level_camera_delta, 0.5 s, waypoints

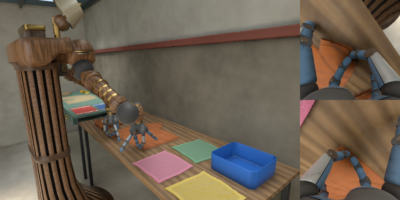R -96 630 1319, 0 100 0, -57 0 82, 7, tips 0 -12 178, 145 0 158, 0 14 178, -146 0 158. L -337 632 1554, 0 100 0, -82 0 -57, 0, tips 0 12 175, 123 0 173, 0 -6 171, -123 0 172. Base. Camera 649, -1 22 98, 100 4 0

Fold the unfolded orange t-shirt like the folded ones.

R498502501500500500493t500520490i490500507m500477485r510500509 L502500500t500487493i492500504m500517491r507500504 B500500500
